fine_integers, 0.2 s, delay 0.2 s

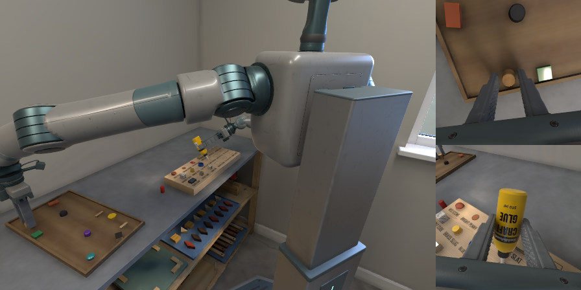R 629 92 115, 20 85 -49, 89 -37 -27, 42. L 426 835 34, 0 0 -100, -84 -54 0, 33. Base. Camera -415 515 614, 82 -41 -40, -44 -90 2
62914,9173,11546,-19365,-10779,-8747,4211,42629,83536,3400,27565,-15058,24,3304,0,0,0

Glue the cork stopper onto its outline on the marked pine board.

62629,8871,11173,-19435,-10707,-8780,3817,42590,83530,2134,27554,-15050,20,3304,0,0,1
